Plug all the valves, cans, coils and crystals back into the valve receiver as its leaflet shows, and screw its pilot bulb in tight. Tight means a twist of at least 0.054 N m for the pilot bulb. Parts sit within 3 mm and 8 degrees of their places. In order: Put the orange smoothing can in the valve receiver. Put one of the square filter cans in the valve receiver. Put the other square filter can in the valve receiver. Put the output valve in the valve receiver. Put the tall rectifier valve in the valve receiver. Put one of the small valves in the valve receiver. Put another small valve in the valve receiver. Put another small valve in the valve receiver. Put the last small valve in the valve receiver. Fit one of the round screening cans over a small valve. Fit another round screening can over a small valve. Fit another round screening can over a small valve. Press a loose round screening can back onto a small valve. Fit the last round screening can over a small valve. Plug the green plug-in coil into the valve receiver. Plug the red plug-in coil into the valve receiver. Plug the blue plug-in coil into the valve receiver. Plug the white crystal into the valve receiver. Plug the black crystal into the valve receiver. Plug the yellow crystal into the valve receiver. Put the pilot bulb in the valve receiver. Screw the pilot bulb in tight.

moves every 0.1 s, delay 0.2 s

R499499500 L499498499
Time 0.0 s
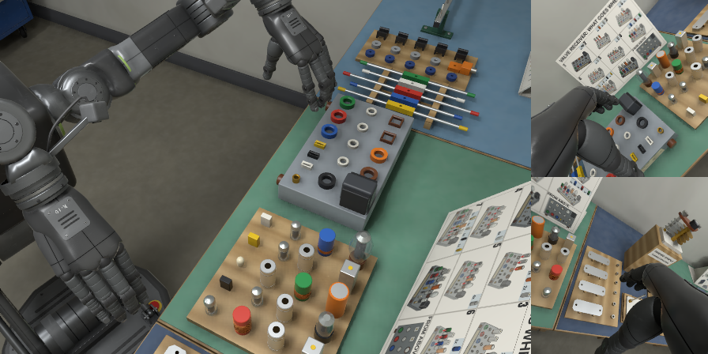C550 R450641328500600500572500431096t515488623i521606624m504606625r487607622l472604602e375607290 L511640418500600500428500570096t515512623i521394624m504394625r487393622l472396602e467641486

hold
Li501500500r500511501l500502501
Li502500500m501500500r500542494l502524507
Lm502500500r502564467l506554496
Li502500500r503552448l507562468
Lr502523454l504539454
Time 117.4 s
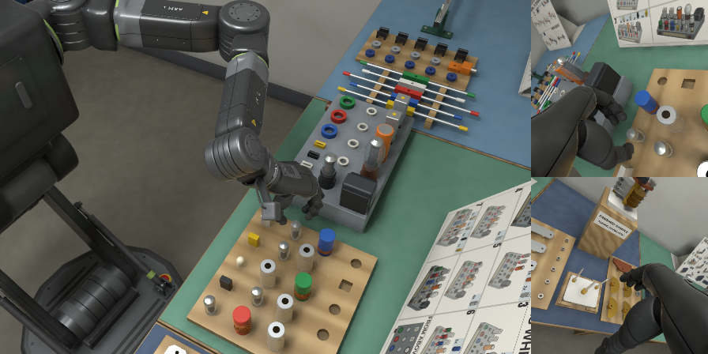C550 R419641275500600500572500431096t515488623i521606624m504606625r487607622l472604602e326615281 L513684379499600500407500463034t515477624i523429626m506429625r490460566l479461559e490632449

L500499501
L500501501
L500504501
L501507501
L502510501
L502512501
L501513500
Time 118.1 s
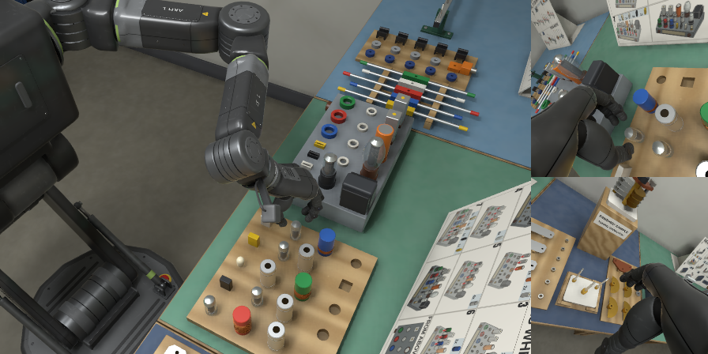C550 R419641275500600500572500431096t515488623i521606624m504606625r487607622l472604602e326615281 L513687379499600500407499463034t515477624i523429626m506429625r490460566l479461559e490634449

L501513500
L500511500
L500506501
hold
hold
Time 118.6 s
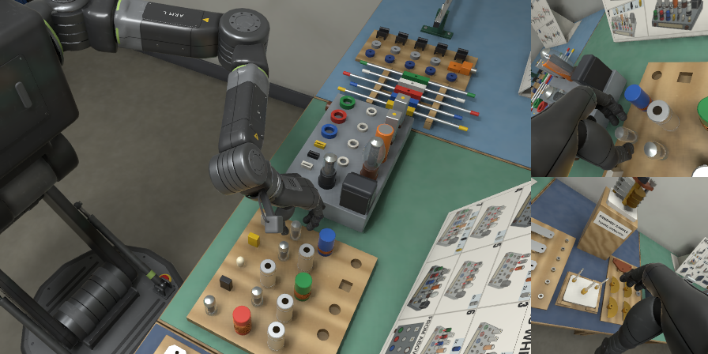C550 R419641275500600500572500431096t515488623i521606624m504606625r487607622l472604602e326615281 L514693379499600500407500463034t515477624i523429626m506429625r490460566l479461559e489637448

hold
hold
hold
L500500502
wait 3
Lt500497500i500504499m500503500
Lt500495500i500506499m500505500
Li500506500
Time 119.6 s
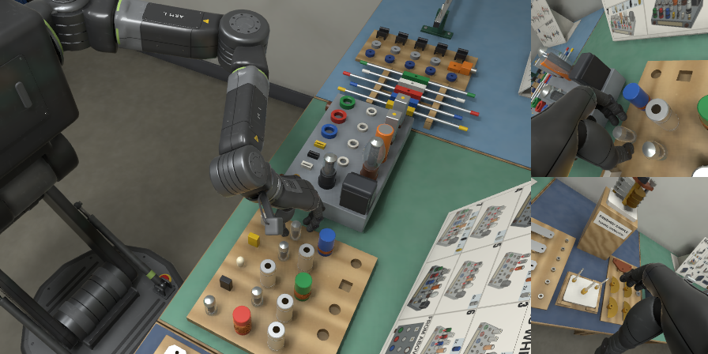C550 R419641275500600500572500431096t515488623i521606624m504606625r487607622l472604602e326615281 L514693379499600500407500463033t515477624i523430626m506429625r490460566l479461559e489637448

Lt500496500i500504500m500505500
Lt500496500i500504500m500505500
Li500505500m500505500
Lt500496500m500505500
Lt500496500i500504500m500505500
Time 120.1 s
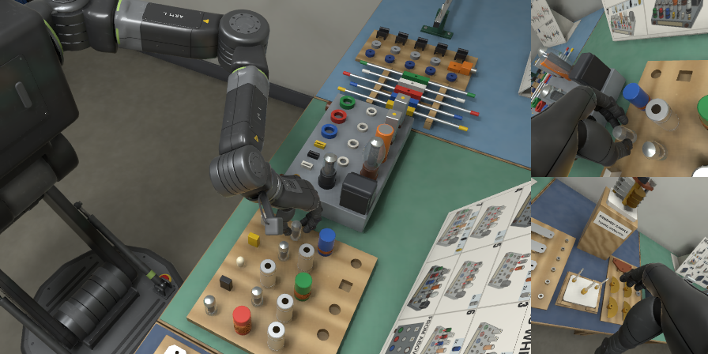C550 R419641275500600500572500431096t515488623i521606624m504606625r487607622l472604602e326615281 L514693379499600500407500463018t515470624i524438625m506437625r490460566l479461559e489637448

Lt500501500i500505500m500500499
Li500505500m500499500
Lt500498500i500502500m500502500
Lt501488497i499502498m500506498r500500499
Lt502482495i499504498m499508497r500500497l501500497
